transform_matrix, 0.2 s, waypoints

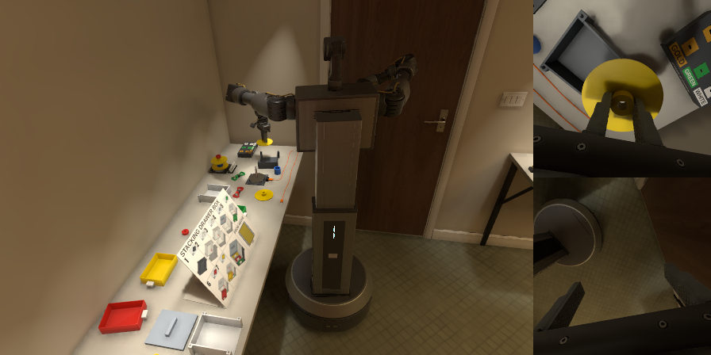R 406 -199 227, 0 0 -100, 93 -36 0, 110. L 528 397 147, 0 0 -100, 86 51 0, 29. Base. Camera -1343 159 1068, 83 11 -54, 8 -99 -8
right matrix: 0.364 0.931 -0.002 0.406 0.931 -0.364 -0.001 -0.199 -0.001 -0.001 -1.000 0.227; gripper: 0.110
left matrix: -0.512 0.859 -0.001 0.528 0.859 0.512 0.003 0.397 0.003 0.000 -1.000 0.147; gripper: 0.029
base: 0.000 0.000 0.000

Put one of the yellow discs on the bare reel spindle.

right matrix: 0.364 0.931 -0.002 0.406 0.931 -0.364 -0.001 -0.198 -0.001 -0.001 -1.000 0.228
left matrix: -0.512 0.859 0.000 0.527 0.859 0.512 0.001 0.398 0.001 0.000 -1.000 0.147; gripper: 0.000
base: 0.000 0.000 0.057
